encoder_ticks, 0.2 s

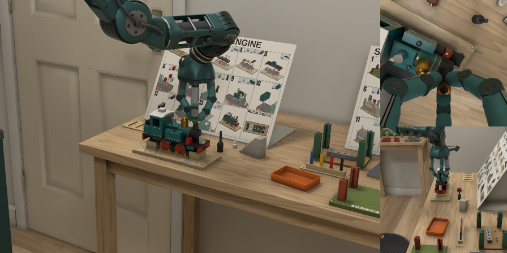R joints 12 31 57 38 -102 73, 525 -26 922, -1 -1 -100, 16 -99 0, 8, tips 0 -12 152, 11 6 152, -11 6 153. Torso joints 836. Base. Camera -600 -1058 1433, 69 64 -33, 69 -73 2
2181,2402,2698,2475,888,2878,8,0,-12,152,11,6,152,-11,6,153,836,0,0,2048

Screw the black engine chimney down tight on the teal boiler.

2186,2322,2835,2496,1027,3134,0,0,-1,147,-4,-3,144,4,-2,144,837,0,0,2048
